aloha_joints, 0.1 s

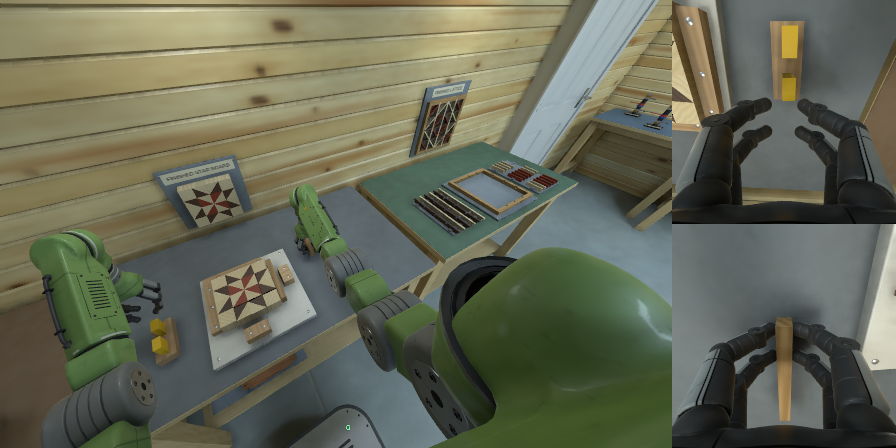R joints 4 37 24 37 139 120 50, 656 -243 25, 0 0 -100, 9 100 0, 15, tips 18 -15 147, 18 16 146, -18 15 147, -18 -15 147. L joints 8 22 51 39 120 148 25, 609 272 122, 0 0 -100, -5 100 0, 28, tips 18 22 146, 18 -22 146, -18 -22 146, -18 22 146. Torso joints 712. Base. Camera 106 -41 723, 62 -36 -70, -50 -86 0
[0.142, 0.391, 0.893, 0.686, 2.093, 2.583, 0.431, 0.22, 0.018, 0.022, 0.146, 0.018, -0.022, 0.146, -0.018, -0.022, 0.146, -0.018, 0.022, 0.146, 0.078, 0.649, 0.412, 0.642, 2.424, 2.097, 0.865, 0.12, 0.018, -0.015, 0.147, 0.018, 0.016, 0.146, -0.018, 0.015, 0.147, -0.018, -0.015, 0.147, 0.712, 0.000, 0.000, 0.000]

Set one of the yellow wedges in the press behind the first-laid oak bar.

[0.142, 0.389, 0.895, 0.686, 2.092, 2.584, 0.430, 0.22, 0.018, 0.022, 0.146, 0.018, -0.022, 0.146, -0.018, -0.022, 0.146, -0.018, 0.022, 0.146, 0.073, 0.608, 0.464, 0.659, 2.398, 2.141, 0.800, 0.00, 0.018, -0.006, 0.143, 0.018, 0.004, 0.142, -0.018, 0.002, 0.141, -0.018, -0.002, 0.141, 0.712, 0.000, 0.000, 0.000]
